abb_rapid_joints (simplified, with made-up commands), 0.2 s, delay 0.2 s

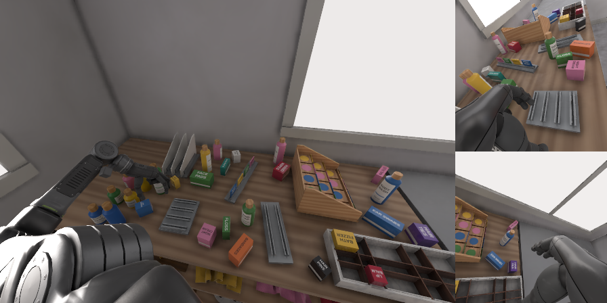R joints 109 33 -76 81 -107 91 -134, 570 -164 449, 0 0 -100, 100 0 0, 96, tips 15 -12 123, 21 106 124, 4 106 125, -13 107 122, -28 104 102. L joints -48 49 63 94 104 -86 -51, 188 557 126, -9 -23 -97, -91 42 -2, 70, tips 15 -5 124, 24 -89 125, 6 -89 125, -10 -40 66, -22 -39 59. Torso joints 336. Base. Head 42 36. Camera 62 60 643, 59 54 -60, 67 -74 -1
T_ROB_R: MoveAbsJ [108.5,32.7,-75.5,80.5,-106.5,90.8,-134.3], v10, fine, tool0;
T_ROB_R: g_MoveTo 96.0;
T_ROB_R: Set_thumb [14.9,-12.0,123.1];
T_ROB_R: Set_index [21.1,105.6,124.2];
T_ROB_R: Set_middle [3.9,106.3,125.3];
T_ROB_R: Set_ring [-12.5,106.7,121.6];
T_ROB_R: Set_little [-28.1,104.3,102.2];
T_ROB_L: MoveAbsJ [-48.0,49.4,62.9,94.1,103.5,-85.8,-50.8], v10, fine, tool0;
T_ROB_L: g_MoveTo 69.7;
T_ROB_L: Set_thumb [15.4,-4.6,124.2];
T_ROB_L: Set_index [23.5,-89.2,125.2];
T_ROB_L: Set_middle [6.3,-89.4,125.0];
T_ROB_L: Set_ring [-9.7,-39.9,66.0];
T_ROB_L: Set_little [-21.5,-38.9,59.5];
Set_torso [336.0];
Set_base [0.0,0.0,0.0];
Set_head [42.0,36.1];

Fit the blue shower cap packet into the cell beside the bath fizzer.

T_ROB_R: MoveAbsJ [108.5,32.8,-75.6,80.6,-106.5,90.7,-134.3], v10, fine, tool0;
T_ROB_L: MoveAbsJ [-47.8,48.7,63.2,80.7,102.6,-87.9,-60.4], v300, fine, tool0;
T_ROB_L: g_MoveTo 69.8;
T_ROB_L: Set_thumb [15.6,-5.0,124.2];
T_ROB_L: Set_index [23.5,-89.0,125.2];
T_ROB_L: Set_middle [6.2,-88.8,124.9];
T_ROB_L: Set_ring [-9.7,-39.9,66.1];
T_ROB_L: Set_little [-21.4,-38.8,59.5];
